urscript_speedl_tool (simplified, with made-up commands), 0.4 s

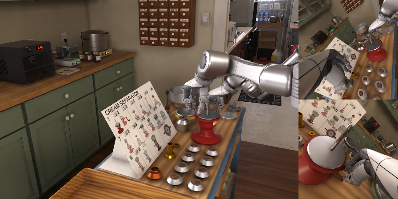R 316 557 1270, 6 99 12, -90 0 44, 10, tips 16 37 135, 25 63 135, 7 64 136, -11 43 71. L 169 410 965, -1 100 0, 42 0 -91, 33, tips 15 -26 134, 26 -76 135, 7 -76 135, -11 -43 71. Base. Camera 679, -1 35 93, 100 2 0

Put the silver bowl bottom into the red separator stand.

right: speedl(in_tool([-0.032, -0.005, 0.006, -0.01, -0.02, -0.01]), a=5)
right: rq_move(230)
right: set_thumb([0.000, 0.000, 0.000])
right: set_index([0.000, 0.000, 0.000])
right: set_middle([0.000, 0.000, 0.000])
right: set_ring([0.000, 0.000, 0.000])
left: speedl(in_tool([0.000, 0.000, 0.000, 0.00, 0.00, 0.00]), a=5)
left: rq_move(173)
left: set_thumb([0.000, 0.000, 0.000])
left: set_index([0.000, 0.000, 0.000])
left: set_middle([0.000, 0.000, 0.000])
left: set_ring([0.000, 0.000, 0.000])
set_base([0.000, 0.000, 0.000])
